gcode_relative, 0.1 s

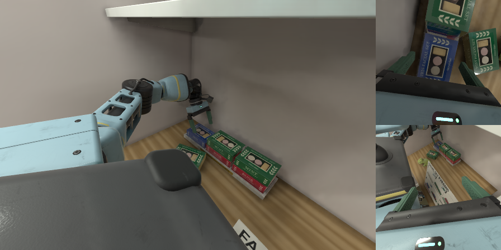R 246 -234 490, 22 78 -58, 96 -26 1, 110. L 511 560 97, 7 -43 -90, -98 -17 1, 110. Base. Head 59 37. Camera 132 75 559, 41 69 -60, 86 -51 0

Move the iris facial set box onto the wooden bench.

T2 G91 G1 X-0.2 Y-0.2 Z-10.5
